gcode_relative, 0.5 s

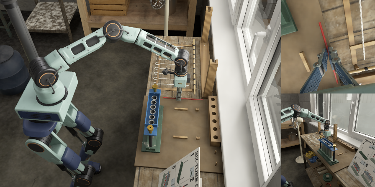R 642 198 832, 0 0 -100, -1 100 0, 7. Base. Camera 602 -850 2017, -11 66 -74, 99 12 -4

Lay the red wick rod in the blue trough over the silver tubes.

G91 G1 X0.2 Y-0.2 Z16.5 A0.0 B0.0 C0.0 S0.0
